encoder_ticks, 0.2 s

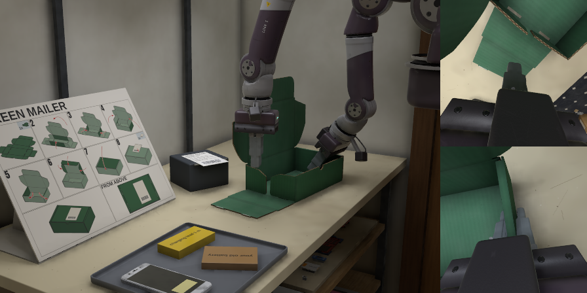R joints -17 63 34 87 16 -39 2, 482 -100 23, 57 0 -82, 0 -100 0, 13. L joints 0 51 25 84 0 20 -67, 473 189 105, 0 0 -100, -92 -39 0, 0. Torso joints 881. Base. Camera -278 1191 455, 63 -73 -24, -76 -65 0
1856,2770,2435,3038,2225,1605,2069,13,2048,2625,2333,3003,2051,2277,1286,0,881,0,0,2048

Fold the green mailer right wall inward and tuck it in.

1854,2787,2439,3026,2229,1587,2070,4,2092,2638,2326,2986,2041,2294,1411,0,880,0,0,2048
